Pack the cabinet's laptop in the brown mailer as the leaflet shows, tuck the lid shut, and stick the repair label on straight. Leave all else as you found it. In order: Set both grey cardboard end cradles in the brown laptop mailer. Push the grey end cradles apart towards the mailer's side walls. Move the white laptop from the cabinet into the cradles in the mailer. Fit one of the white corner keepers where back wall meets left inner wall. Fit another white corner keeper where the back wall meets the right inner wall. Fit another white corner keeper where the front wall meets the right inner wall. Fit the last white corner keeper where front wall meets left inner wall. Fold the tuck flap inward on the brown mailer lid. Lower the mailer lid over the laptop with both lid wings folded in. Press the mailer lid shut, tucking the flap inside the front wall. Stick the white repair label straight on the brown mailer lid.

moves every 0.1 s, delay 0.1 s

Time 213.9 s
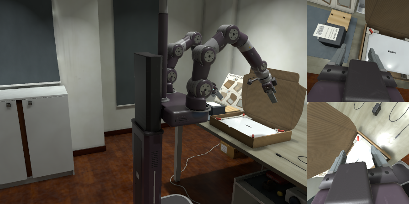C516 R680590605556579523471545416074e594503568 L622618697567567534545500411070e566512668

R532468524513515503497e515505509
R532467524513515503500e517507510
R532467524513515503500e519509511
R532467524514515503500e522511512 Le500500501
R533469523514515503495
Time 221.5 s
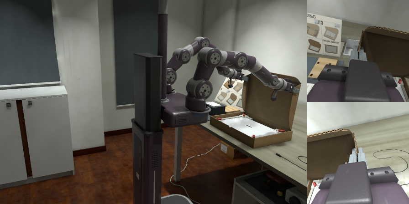C516 R717586619587533537539500408007e610536574 L677587710587533537539500408007e581520668

R499504502500500501500
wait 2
R486506498502500495500 L486506494502500495500
R473508493504499489500 L473508489504500489500
R468510491505499487500 L467511488505500487500
R470512491504500488500 L470513489505500488500
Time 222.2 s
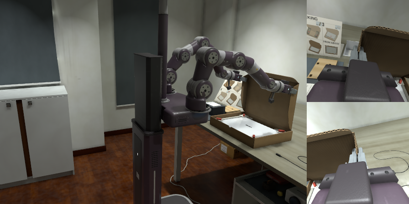C516 R712587617589524538539500408007e605536573 L671588708589524538539500408007e580520668

R472515492503500491500e492504498 L471515489503499491500
R472517493502500494500 L472518489502499494500
R472521493501500497500e503495501 L472521489501500497500e500514500
R472523493e504495502 L472524490500500500500e499515501
R475525493e502499501 L474525491e501514501
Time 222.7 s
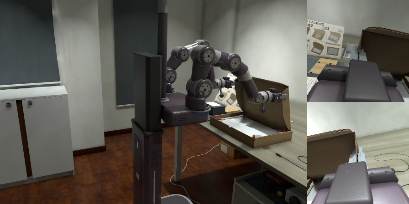C516 R695592610592503539539501408007e601537571 L655593700592504539539500408007e581526669

R477526494e502503501 L476527491e503516501
R477528494e505507502 L477529491
R479529495e507510503 L479529492
R481530496e511512504 L481530493500500501500
R481531496e513515504 L481532493
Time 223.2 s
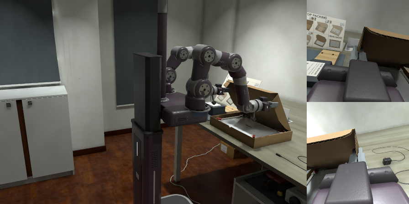C516 R681603604592504539539500408007e602538571 L641604694592504539539500408007e582534669

R483531496 L483532494
R486530497 L485531495
R488527498e511519503 L488528496
R489525498 L490526496
R490523498 L491524496
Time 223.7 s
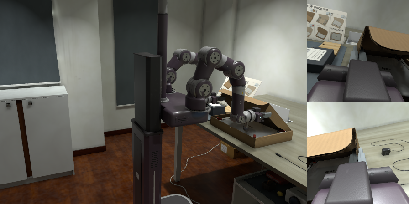C516 R672618601592505539539500408007e608548573 L632619691592504539539500408007e585549671

R491523498 L492524496
R492523499 L493524497
R493522499 L494524498
R494522500 L495523498
R495521500 L496522499
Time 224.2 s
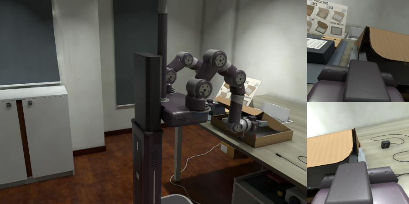C516 R667630598592505539539500408007e610559573 L627631689592504539539500408006e586562672

R496521500 L496522499
R497520500 L497521499
R498513501e508507504 L498514500
R499506502499500504519e508499504 L499506501499500501520
Re503495503 L500503501
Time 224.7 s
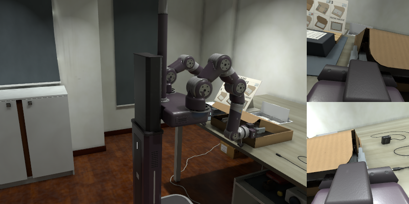C516 R665639597592501540540500408006e612570574 L625640688592504539539500408006e586571672

hold
hold
R498499499 L497499499
R489498496 L488499496
R479498492 L479498492e492502497
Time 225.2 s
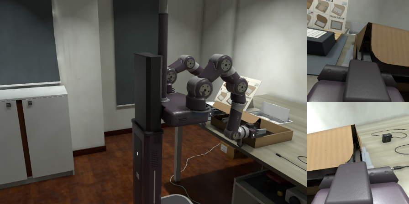C516 R665640598591505540540500408026e613568574 L625641688592505539539500408026e586572672

R474498490 L475498490
R476498489500501500500 L474498491500500501500
R484499483498501504500 L476499501499500505500
R493499477497500509500 L480499514497500509500
R501500472495500513500 L482500523495500513500
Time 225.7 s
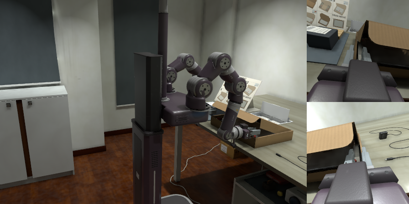C516 R655639591592509539539500408026e611566571 L613641684592509539539500408026e581572674

R506500471495500514500 L485500527494500514500
R505499480497500509500e508479477 L491500518496500509500e473473515
R501499492498500504500 L497500506
L499499500500500501500
hold
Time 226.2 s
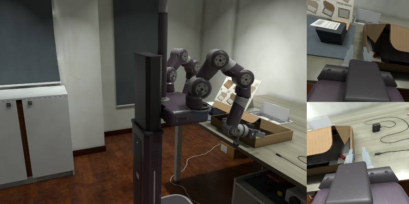C516 R657640581588528538539500408026e614555558 L607641693589527538539500408026e569560686

hold
R499499500
hold
R500500500
L499500500
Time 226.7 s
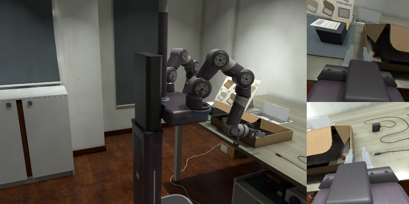C516 R657640581588528537539500408026e614555558 L607641693588528538539500408026e569559686

R500500500
hold
hold
R501476498497500500500 L508481509501499501500
R502454497493501501504 L518463518503499502506
R501447497485500504500 L521457521508500506500
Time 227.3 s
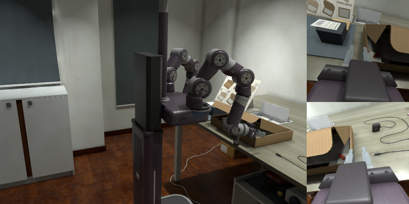C516 R658636581588529537539498408026e614551558 L608638695588528539540501408026e569556685

R499448499476498506505 L522459521514501511513
R495450506472494507500 L527461519517503514500
R489455516471490508503 L532465516518505515507
R483467529471485508500 L539474511518507515500
R478479539472480507503 L545484505518509515507
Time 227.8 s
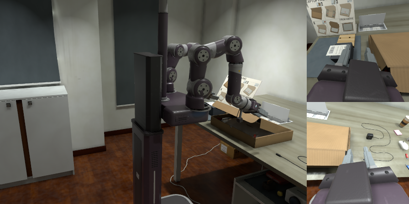C516 R656609583583550526547464420035e594513564 L622617706583536543532531411046e568528678

R477491543473477507500 L549495498518511516500
R478499545473475506500 L549505492518513516506
R480505546474474505500 L548511488518514515500
R481507546474474505505 L548515487518514515507
R481509545475473504500 L546517487518514515500
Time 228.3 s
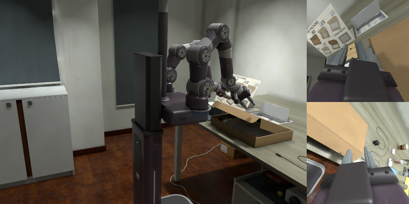C516 R644605606567570525574439472038e582502572 L649616706580546538499565424059e577526671

R481510546477473503500 L545517486519514514507
R481511549482476502500 L546517486519515514500
R482511548490481501500 L545517486518514514505
R488506530496488501500 L545517487517514513500
R495501511 L546517486515513512500
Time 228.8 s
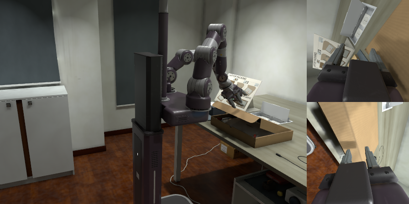C516 R634612630554581521576442529043e585502591 L675626700575556535461580455078e590539666

L546516485511510508500
L543515486505507503500
L526510491502504500500
L508503497
hold
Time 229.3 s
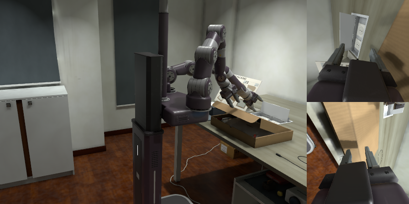C516 R633612633553582523575442532043e585503592 L697634694573561532444579476078e601557662

R498499499 L499500500
hold
hold
hold
hold
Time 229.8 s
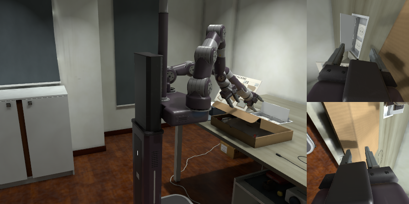C516 R632612633553582523575442532043e585503592 L698634694573560532445580476078e601558662

L498498500
hold
L498499500
hold
hold
L504511501
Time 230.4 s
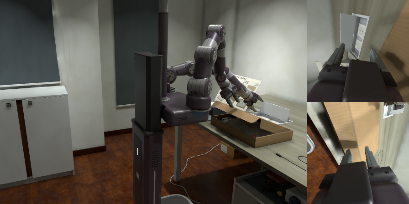C516 R632612633553582523575442532043e585503592 L698634695573560532445580476078e601558662

R500501500 L509522503
R503513501 L504523501500501500500
R505525501 L497516498
R506528502500501500500 L495508497
R506525502 L497503498500500500503
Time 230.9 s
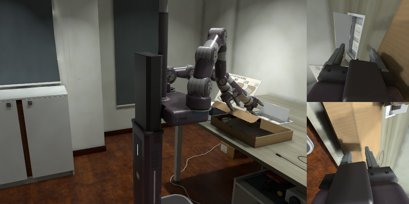C516 R634619634553582523575442532043e587507595 L699643695574560532445580477078e602568663

R507522502 L497503498
R509520502
R510518503
R511518503
R510518503
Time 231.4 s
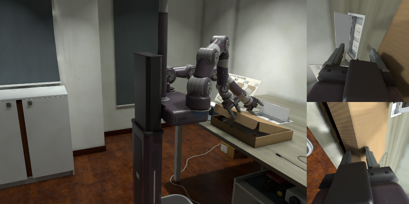C516 R638631635552582523576443532044e594517601 L699643695574559532445580477080e602568663

R508518502
R504518501
R501517500
R496514498
R491511496
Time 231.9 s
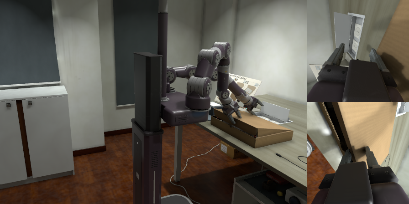C516 R638640636553582523575443532046e597525606 L699643695574560532445580477080e601568663

R488511494
R489513495
R492518497
R495521498499500501500
R498519498
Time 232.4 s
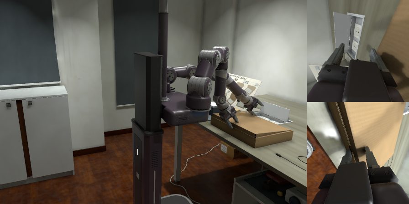C516 R634648634553581523575442532044e597532609 L699643695573560532445580477080e602567663

R498516498
R499509499
R499503499
hold
hold
R494490497 L492486497
